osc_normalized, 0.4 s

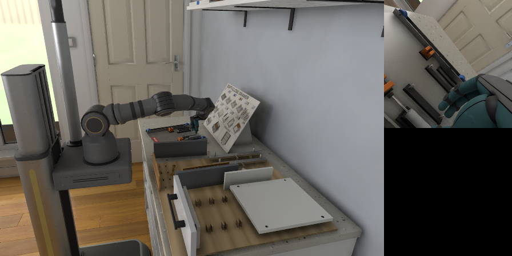R 525 308 57, 1 9 -100, -18 98 9, 20, tips 13 23 104, 20 56 105, 5 56 105. Base. Camera 195 -1040 627, 21 90 -37, 98 -22 2

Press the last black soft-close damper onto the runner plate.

[0.098, -0.296, 0.009, -0.015, 0.005, -0.143, 0.36, -0.003, -0.020, 0.000, 0.000, 0.017, 0.000, 0.001, 0.013, 0.000, 0.000, 0.000, 0.000]
